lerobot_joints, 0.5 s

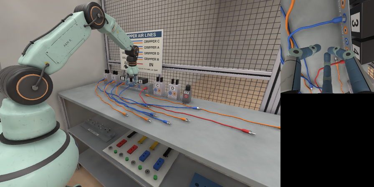R joints -6 38 77 8 48 43, 621 91 90, 16 13 -98, 74 -68 4, 14, tips 0 -26 146, 9 5 146, -8 5 147. Torso joints 286. Base. Camera -121 -554 366, 74 58 -34, 61 -79 -2
{"j1.pos": -5.7, "j2.pos": 38.2, "j3.pos": 77.1, "j4.pos": 7.7, "j5.pos": 47.7, "j6.pos": 43.2, "grip.pos": 10, "thumb_x.pos": 0.0, "thumb_y.pos": -26.3, "thumb_z.pos": 146.3, "index_x.pos": 8.6, "index_y.pos": 4.6, "index_z.pos": 146.3, "middle_x.pos": -8.3, "middle_y.pos": 4.8, "middle_z.pos": 147.0, "t1.pos": 286.3, "forward.pos": 0.0, "left.pos": 0.0, "turn_left.pos": 0.0}

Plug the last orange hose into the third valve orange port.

{"j1.pos": 7.7, "j2.pos": 41.9, "j3.pos": 74.9, "j4.pos": 27.2, "j5.pos": 49.9, "j6.pos": -8.9, "grip.pos": 10, "thumb_x.pos": 0.0, "thumb_y.pos": -26.3, "thumb_z.pos": 146.3, "index_x.pos": 8.8, "index_y.pos": 4.6, "index_z.pos": 146.3, "middle_x.pos": -8.5, "middle_y.pos": 4.9, "middle_z.pos": 147.0, "t1.pos": 286.3, "forward.pos": 0.0, "left.pos": 0.0, "turn_left.pos": 0.0}
